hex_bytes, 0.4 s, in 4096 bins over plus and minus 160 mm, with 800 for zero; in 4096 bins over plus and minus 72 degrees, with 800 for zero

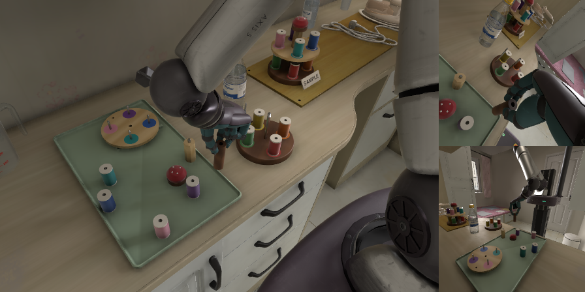R 7 456 443, 0 100 0, 60 0 80, 12, tips 15 32 124, 23 58 125, 6 61 125, -10 41 57, -22 41 52. Base. Camera 613, 1 72 69, 100 -2 0

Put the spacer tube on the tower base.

7EACC370D800800800FFF800800800800800800800800800800800800800800800800800800
